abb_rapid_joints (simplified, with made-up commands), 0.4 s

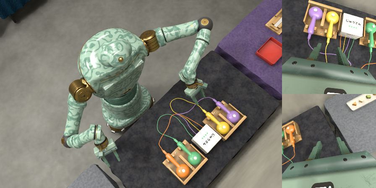R joints 39 45 -4 142 160 145 -15, 496 -328 193, 68 -11 -72, -17 -99 -1, 50. L joints 132 64 -125 134 -149 79 62, 524 283 144, 61 6 -79, 10 -100 0, 50. Torso joints 207. Base. Camera 731 -228 1518, -31 18 -93, 62 78 -6
T_ROB_R: MoveAbsJ [39.2,44.9,-3.5,141.6,159.6,145.1,-14.8], v10, fine, tool0;
T_ROB_R: g_MoveTo 49.6;
T_ROB_L: MoveAbsJ [132.2,64.2,-124.7,133.8,-149.2,79.3,61.9], v10, fine, tool0;
T_ROB_L: g_MoveTo 49.8;
Set_torso [206.7];
Set_base [0.0,0.0,0.0];

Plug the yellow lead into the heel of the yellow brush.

T_ROB_R: MoveAbsJ [39.2,45.0,-3.5,141.7,159.6,145.2,-14.8], v10, fine, tool0;
T_ROB_L: MoveAbsJ [134.4,65.3,-123.9,135.9,-147.6,81.8,60.4], v40, fine, tool0;
Set_base [0.1,0.0,0.0];
